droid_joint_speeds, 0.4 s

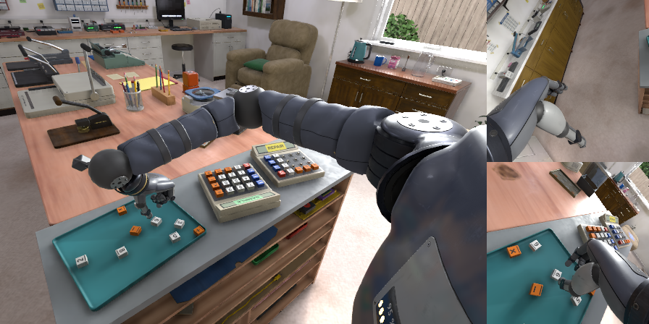R joints 82 41 -97 88 64 -109 146, 545 -319 58, 0 0 -100, -16 -99 0, 14, tips 15 27 124, 15 68 125, 6 44 74, -10 40 66, -21 39 59. L joints 88 51 -61 120 68 -99 61, 503 197 294, 0 0 -100, -100 0 0, 96, tips 15 12 123, 21 -106 124, 4 -106 125, -13 -107 122, -28 -104 102. Torso joints 616. Base. Camera 255 123 534, 13 -83 -55, -98 -19 6

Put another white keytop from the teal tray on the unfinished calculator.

[-0.03, -0.01, 0.00, -0.02, -0.01, 0.02, 0.01, 0.85, 0.000, 0.000, 0.000, 0.000, 0.000, 0.000, 0.000, 0.000, 0.000, 0.000, 0.000, 0.000, 0.000, 0.000, 0.000, 0.00, 0.00, 0.00, 0.00, 0.00, 0.00, 0.00, 0.00, 0.000, 0.000, 0.000, 0.000, 0.000, 0.000, 0.000, 0.000, 0.000, 0.000, 0.000, 0.000, 0.000, 0.000, 0.000, 0.000, 0.000, 0.000, 0.000]
